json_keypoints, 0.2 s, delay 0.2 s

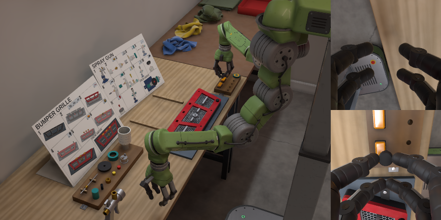R 425 -455 103, 0 -1 -100, -100 0 0, 14, tips 19 -15 147, 18 15 146, -18 6 146, -18 -7 146. L 346 480 117, 0 0 -100, 96 -27 0, 29, tips 18 23 146, 18 -23 146, -18 -23 146, -18 23 146. Base. Camera -100 1379 1209, 35 -74 -58, -91 -42 0
{"right": {"points": [425.2, -453.4, 222.9, 441.7, -454.7, 102.8, 407.8, -454.8, 102.9], "thumb": [18.6, -14.7, 146.5], "index": [18.4, 15.2, 146.3], "middle": [-18.4, 6.1, 146.0], "ring": [-18.4, -6.6, 146.2]}, "left": {"points": [346.2, 480.2, 237.3, 370.0, 473.7, 117.3, 322.3, 486.9, 117.3], "thumb": [18.4, 22.5, 146.3], "index": [18.4, -22.9, 146.4], "middle": [-18.4, -23.0, 146.3], "ring": [-18.4, 22.8, 146.4]}, "base": [0.0, 0.0, 0.000]}

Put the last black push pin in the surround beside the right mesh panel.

{"right": {"points": [477.2, -366.2, 227.1, 486.8, -366.7, 107.0, 466.8, -366.7, 107.1], "thumb": [18.6, -9.1, 144.6], "index": [18.4, 7.7, 144.3], "middle": [-18.4, -0.3, 143.5], "ring": [-18.4, -0.1, 143.7]}, "left": {"points": [346.2, 480.5, 237.1, 370.1, 473.9, 117.1, 322.3, 487.1, 117.1], "thumb": [18.4, 22.6, 146.3], "index": [18.4, -23.8, 146.4], "middle": [-18.4, -23.7, 146.7], "ring": [-18.4, 23.5, 146.9]}}
